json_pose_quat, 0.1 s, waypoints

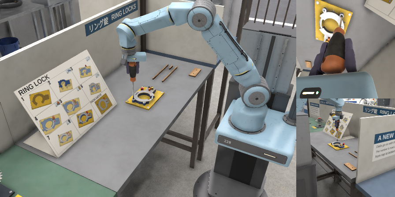R 200 -543 1033, 4 2 -100, 51 -86 0, 33. Camera 1214 113 1679, -73 -40 -55, -48 88 0
{"arm": {"position": [0.200, -0.543, 1.033], "rotation": [0.004, -0.964, -0.265, -0.021], "gripper": 0.033}}

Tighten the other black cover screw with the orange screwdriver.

{"arm": {"position": [0.200, -0.543, 1.038], "rotation": [0.004, -0.963, -0.267, -0.024], "gripper": 0.023}}
